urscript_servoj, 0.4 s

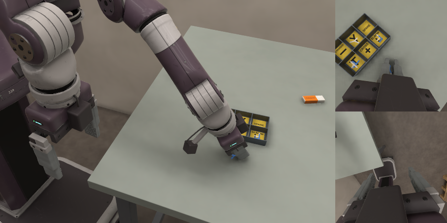R joints 0 24 -10 122 0 44 0, 411 -190 198, 0 0 -100, 0 -100 0, 94. L joints -18 59 32 36 -40 43 86, 651 103 18, 38 34 -86, 66 -76 -1, 13. Torso joints 681. Camera 719 -446 632, -32 66 -68, 89 45 1
servoj([0.0009, 0.4245, -0.1768, 2.1334, -0.0003, 0.7600, -0.0008]) # right
rq_move(0) # right
servoj([-0.3084, 1.0284, 0.5672, 0.6274, -0.6942, 0.7529, 1.4987]) # left
rq_move(220) # left
set_torso([0.681])

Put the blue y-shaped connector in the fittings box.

servoj([0.0010, 0.4251, -0.1770, 2.1325, -0.0002, 0.7610, -0.0009]) # right
servoj([-0.3064, 1.0344, 0.5583, 0.6276, -0.6799, 0.7574, 1.4838]) # left
rq_move(255) # left
